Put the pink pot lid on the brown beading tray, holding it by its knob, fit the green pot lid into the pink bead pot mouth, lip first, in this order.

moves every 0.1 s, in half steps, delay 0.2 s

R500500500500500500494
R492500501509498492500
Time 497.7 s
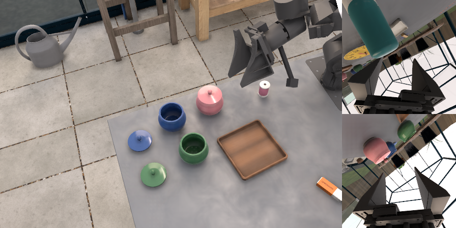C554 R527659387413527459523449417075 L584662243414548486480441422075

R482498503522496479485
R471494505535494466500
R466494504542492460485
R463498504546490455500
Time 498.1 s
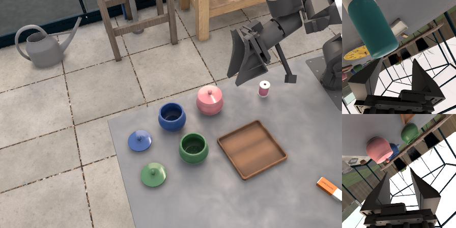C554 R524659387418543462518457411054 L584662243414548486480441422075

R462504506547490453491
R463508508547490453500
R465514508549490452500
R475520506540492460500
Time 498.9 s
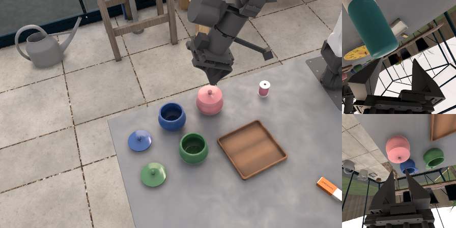C554 R513663390456589491517499401030 L584662243414548485480441422075

hold
hold
R492514494
R487528487
R490540490
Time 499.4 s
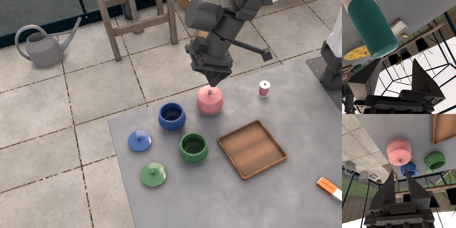C554 R513664390457590492517500401030 L584662243414548486480441422075

R497542495
R501534498
R501522498
R500514500
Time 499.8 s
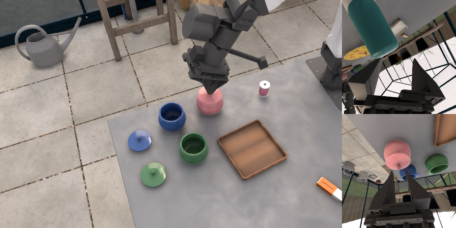C554 R511671388457590492517500402030 L584662243414548485480441422075

hold
hold
hold
R501506498
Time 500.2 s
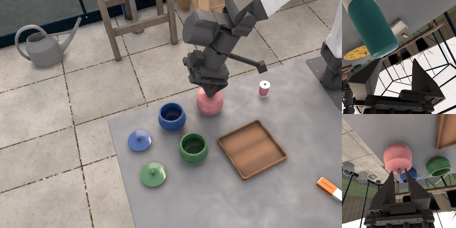C554 R511672388457590492517500402030 L584662243414548486480441422075

R504506498501500498470
R504506498
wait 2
R503504500
R500494500
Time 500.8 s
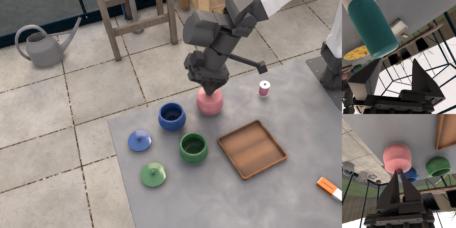C554 R511673388457590492517500402010 L584662243414548485480441422075

R500482500
R506466489500496500500
R516460477500492503500
R531468451500486503500
R544480425500478503500
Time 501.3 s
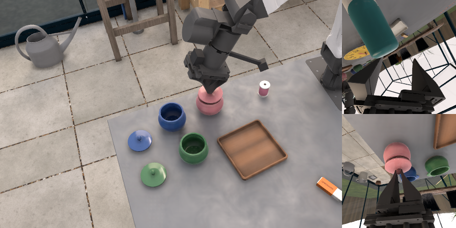C554 R512669387458591492519500402010 L584662243414548485480441422075

R555500411499474502500
R564514407500472500500
R567522410500472500500
R563524412500472503500
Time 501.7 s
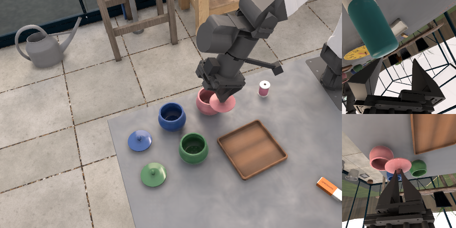C554 R521667372460590485534499406010 L584662243414548486480441422075

R553526424500478503500
R541528438500482503500
R524530460499488502500
R510528485500494500500
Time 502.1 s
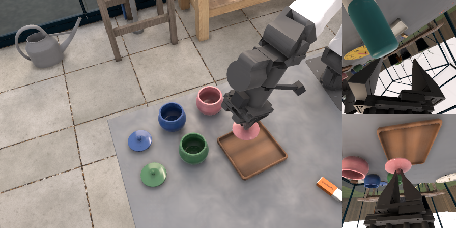C554 R533672355463590479550500413010 L584662243414548485480441422075

R501520496
R498510499
hold
hold
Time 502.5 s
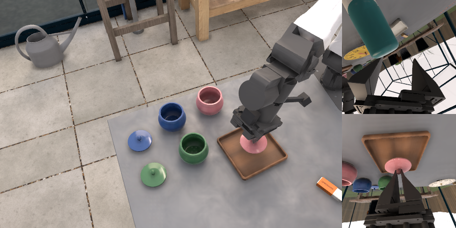C554 R536677352464590477553500415010 L584662243414548485480441422075

R497516500
R497530500
R500534500
R500526500
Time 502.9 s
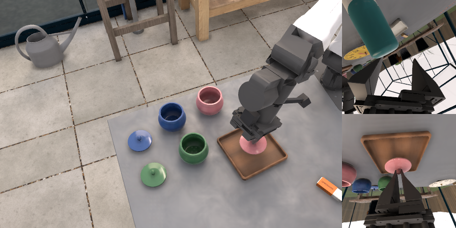C554 R535679352464590477553500415010 L584662243414548486480441422075

R497518498
R497516498
hold
hold
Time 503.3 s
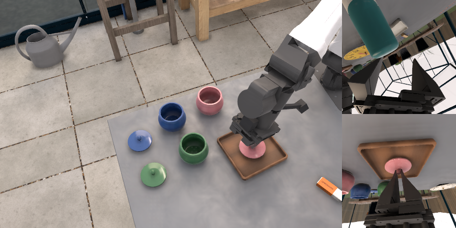C554 R535683352463590476553500415010 L584662243414548485480441422075

R503514505
hold
R505512504503500500510
R505510504504500498505
R503506505502500497511
hold
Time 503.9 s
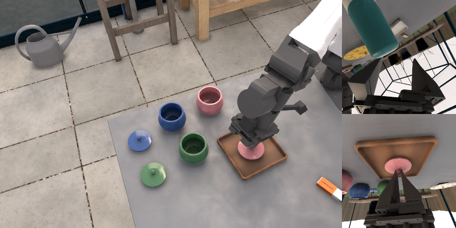C554 R535683351462589476553500415020 L584662243414548486480441422075

hold
hold
R503502502
R503492502
R500480503
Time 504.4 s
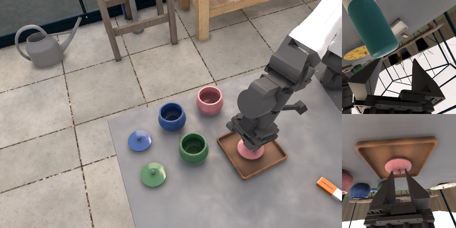C554 R535683352463590476553500415030 L584662243414548486480441422075

R493462499500504500500
R482450493499510504500
R454450484499520507500
R431454478498530509500
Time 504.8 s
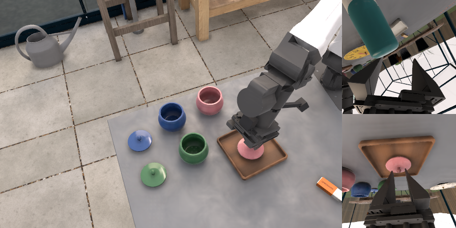C554 R534679352463590478552500414030 L584662243414548485480441422075

R420468472498536509500
R420482475499538507500
R421490478499538507500
R421492480501538508500
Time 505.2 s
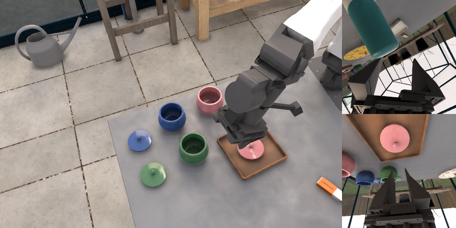C554 R521671347454588485533501406030 L584662243414548485480441422075

R419494479501538508500
R419496479499538507500
R418500481499540507500
R420500482501540508500
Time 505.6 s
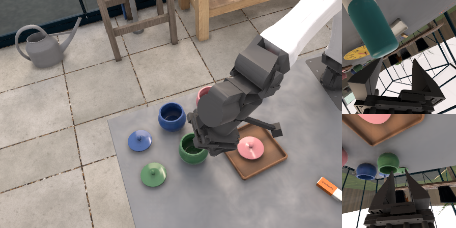C554 R505669342447585498508502400030 L584662243414548486480441422075

R417504479501538508500
R417510479499536507500
R424522483501534506500
R440534488502528504500
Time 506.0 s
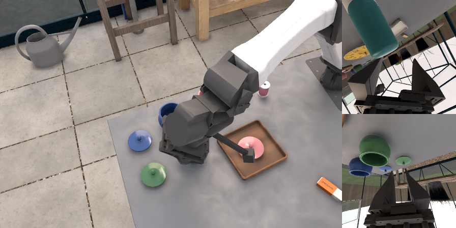C554 R489668338443581512481501402030 L584662243414548486480441422075

R470540496502518501500
R488536503501510498500
R498524506
R498514503
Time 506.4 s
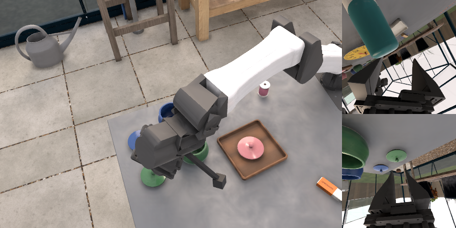C554 R479674335443579520465499406030 L584662243414548485480441422075

hold
R498506506502502501500
hold
hold
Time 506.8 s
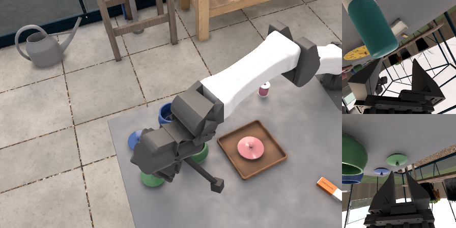C554 R479676335443580521465500406030 L584662243414548486480441422075

R487500510
R479504514
R473514517
R475528518
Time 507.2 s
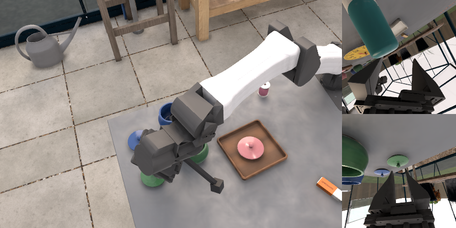C554 R477677336443579522464500407030 L584662243414548485480441422075

R482536513
R494536508
R500532503
R502524501
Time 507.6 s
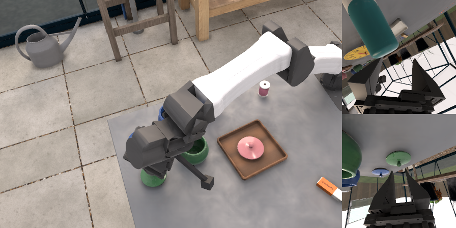C554 R473680339442579522464499407030 L584662243414548486480441422075

R498510499
R501506498
hold
hold
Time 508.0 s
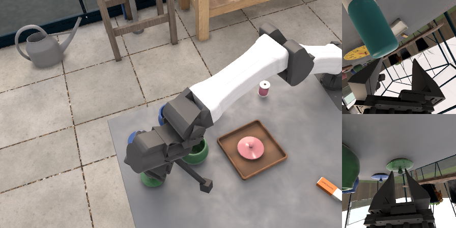C554 R473684339442579522464500407030 L584662243414548485480441422075

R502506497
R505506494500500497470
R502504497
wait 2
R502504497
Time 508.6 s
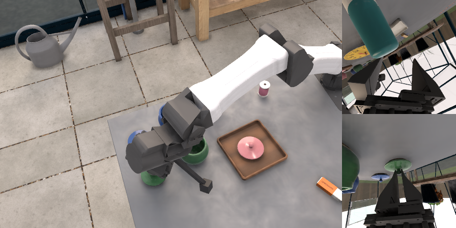C554 R473684338443579522464500407010 L584662243414548486480441422075

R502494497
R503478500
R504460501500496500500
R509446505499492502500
